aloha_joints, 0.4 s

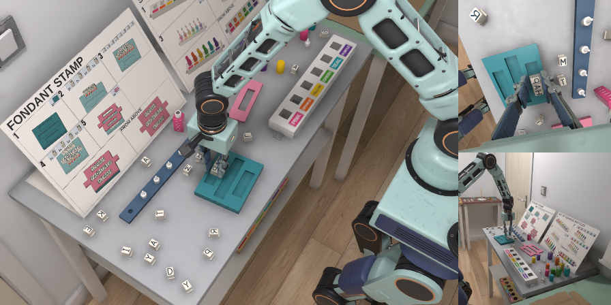R joints -10 43 16 106 -20 34 -58, 477 182 54, 1 -1 -100, 99 13 0, 26. Torso joints 411. Base. Camera 75 722 1156, 30 -45 -84, -83 -55 0
[-0.173, 0.752, 0.278, 1.847, -0.358, 0.588, -1.020, 0.19, 0.411, 0.000, 0.000, 0.000]

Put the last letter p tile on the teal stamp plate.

[-0.297, 0.693, 0.282, 1.869, -0.324, 0.621, -0.869, 0.19, 0.411, 0.000, 0.000, 0.000]
